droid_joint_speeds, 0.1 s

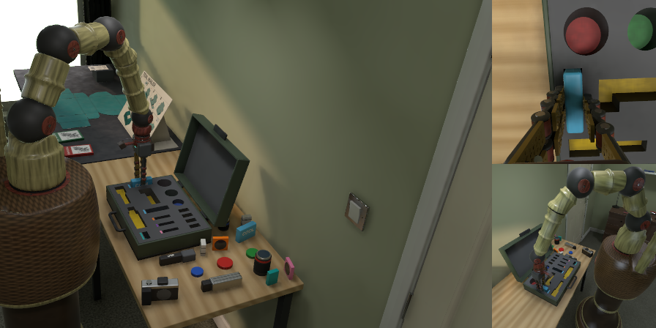R joints -32 34 49 74 0 24 39, 506 301 99, 0 0 -100, -11 -99 0, 23. Torso joints 438. Base. Camera -272 -1371 1209, 54 69 -48, 82 -57 10

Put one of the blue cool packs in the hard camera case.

[0.00, 0.00, 0.00, 0.00, 0.00, 0.00, 0.00, 0.71, 0.000, 0.000, 0.000, 0.00]
